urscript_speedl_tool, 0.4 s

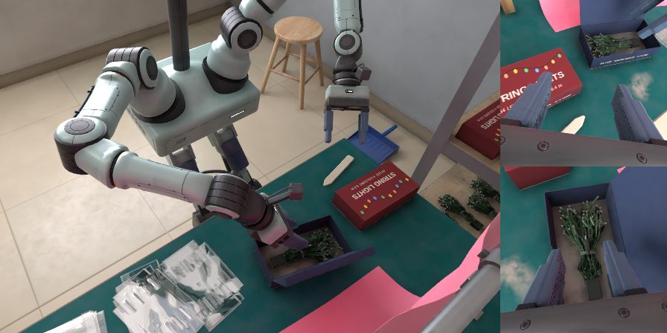R 99 681 403, 61 78 13, 34 -11 -94, 46. L 231 606 621, -5 60 -80, -100 0 6, 70. Camera 777, 0 75 66, 100 0 0

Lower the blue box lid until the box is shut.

speedl(in_tool([0.053, 0.043, -0.048, -0.24, 0.02, -0.18]), a=5) # right
rq_move(34) # right
speedl(in_tool([0.000, 0.000, 0.000, 0.00, 0.00, 0.00]), a=5) # left
rq_move(65) # left
